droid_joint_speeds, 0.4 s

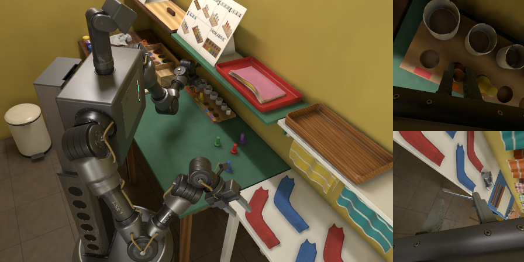R joints 24 17 -21 131 14 -108 -74, 549 -251 270, 69 -6 -72, 72 -6 69, 50. L joints 17 18 77 87 -7 -87 -24, 297 767 53, 28 31 -91, 74 -67 0, 17. Torso joints 765. Base. Camera 435 -893 1155, -6 75 -66, 99 12 5

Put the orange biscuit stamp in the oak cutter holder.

[0.00, 0.00, 0.00, 0.00, 0.00, 0.00, 0.00, 0.54, -0.01, -0.01, 0.00, -0.03, 0.00, 0.04, 0.00, 0.87, 0.000, 0.000, 0.000, 0.000]
